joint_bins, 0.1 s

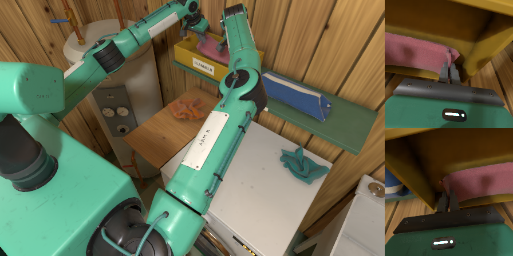R joints 108 1 -109 36 -82 73 -138, 871 -63 395, 44 -5 -90, 12 99 0, 7. L joints 96 8 -69 33 68 -81 16, 898 150 396, 44 -7 -90, 13 99 -1, 6. Torso joints 728. Base. Camera 52 -377 899, 54 39 -75, 56 -83 -3

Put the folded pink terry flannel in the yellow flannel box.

126 129 127 130 127 126 130 15 127 126 128 124 127 129 126 14 128 128 128 128
